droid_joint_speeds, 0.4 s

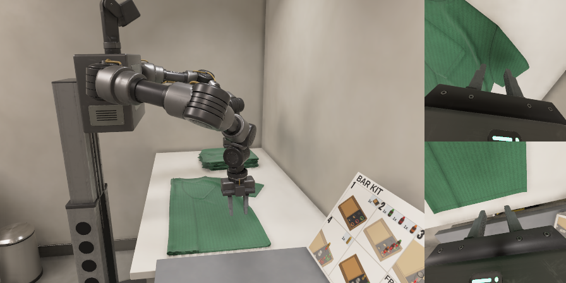R joints 83 40 -115 99 -60 -11 -124, 489 -309 948, 3 0 -100, 100 2 3, 40. L joints 83 23 -115 78 -61 -2 57, 567 226 947, 3 0 -100, 100 1 3, 40. Torso joints 913. Base. Camera 315 -1234 1470, 9 96 -27, 100 -10 -2

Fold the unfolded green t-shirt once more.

[0.05, -0.25, -0.04, -0.60, 0.03, 0.37, -0.27, 0.64, -0.05, -0.53, -0.13, -1.18, -0.03, 0.56, -0.50, 0.64, 0.000, 0.000, 0.000, 0.000]
